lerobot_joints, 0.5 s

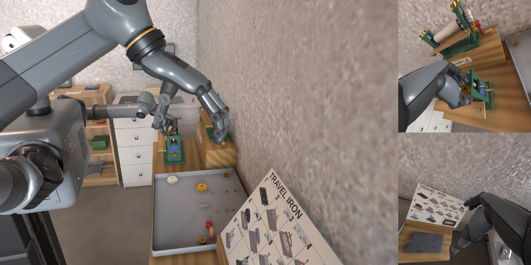R joints 39 122 10 120 110 -97 62, 412 -331 589, 0 0 -100, 91 -42 0, 96, tips 17 -13 122, 29 106 123, 6 107 125, -18 107 121. L joints -26 65 18 131 41 -72 50, 446 458 196, 0 -1 -100, -91 -41 1, 30, tips 17 -23 123, 26 -69 125, 6 -69 124, -13 -40 66. Torso joints 756. Base. Camera 339 -730 775, 20 88 -44, 97 -22 1
{"right_j1.pos": 38.9, "right_j2.pos": 121.5, "right_j3.pos": 10.2, "right_j4.pos": 119.9, "right_j5.pos": 110.5, "right_j6.pos": -96.7, "right_j7.pos": 61.8, "right_grip.pos": 100, "right_thumb_x.pos": 16.8, "right_thumb_y.pos": -12.7, "right_thumb_z.pos": 121.9, "right_index_x.pos": 29.1, "right_index_y.pos": 106.0, "right_index_z.pos": 123.5, "right_middle_x.pos": 5.6, "right_middle_y.pos": 107.0, "right_middle_z.pos": 124.6, "right_ring_x.pos": -18.0, "right_ring_y.pos": 106.8, "right_ring_z.pos": 121.1, "left_j1.pos": -26.4, "left_j2.pos": 64.7, "left_j3.pos": 17.7, "left_j4.pos": 131.1, "left_j5.pos": 41.0, "left_j6.pos": -71.9, "left_j7.pos": 49.7, "left_grip.pos": 31, "left_thumb_x.pos": 17.0, "left_thumb_y.pos": -23.4, "left_thumb_z.pos": 123.1, "left_index_x.pos": 25.6, "left_index_y.pos": -69.5, "left_index_z.pos": 124.6, "left_middle_x.pos": 5.6, "left_middle_y.pos": -69.4, "left_middle_z.pos": 124.1, "left_ring_x.pos": -13.1, "left_ring_y.pos": -40.1, "left_ring_z.pos": 66.5, "t1.pos": 756.1, "forward.pos": 0.0, "left.pos": 0.0, "turn_left.pos": 0.0}

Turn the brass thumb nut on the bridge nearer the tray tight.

{"right_j1.pos": 39.5, "right_j2.pos": 121.2, "right_j3.pos": 9.9, "right_j4.pos": 120.2, "right_j5.pos": 110.3, "right_j6.pos": -97.1, "right_j7.pos": 61.9, "right_grip.pos": 100, "right_thumb_x.pos": 16.8, "right_thumb_y.pos": -12.7, "right_thumb_z.pos": 121.9, "right_index_x.pos": 29.1, "right_index_y.pos": 105.9, "right_index_z.pos": 123.5, "right_middle_x.pos": 5.6, "right_middle_y.pos": 107.0, "right_middle_z.pos": 124.6, "right_ring_x.pos": -18.0, "right_ring_y.pos": 106.8, "right_ring_z.pos": 121.1, "left_j1.pos": -10.2, "left_j2.pos": 65.1, "left_j3.pos": 1.4, "left_j4.pos": 129.4, "left_j5.pos": 27.9, "left_j6.pos": -99.6, "left_j7.pos": 88.8, "left_grip.pos": 20, "left_thumb_x.pos": 17.1, "left_thumb_y.pos": -28.3, "left_thumb_z.pos": 123.1, "left_index_x.pos": 25.3, "left_index_y.pos": -61.6, "left_index_z.pos": 124.6, "left_middle_x.pos": 5.6, "left_middle_y.pos": -63.4, "left_middle_z.pos": 124.2, "left_ring_x.pos": -13.2, "left_ring_y.pos": -40.1, "left_ring_z.pos": 66.1, "t1.pos": 756.1, "forward.pos": 0.0, "left.pos": 0.0, "turn_left.pos": 0.0}
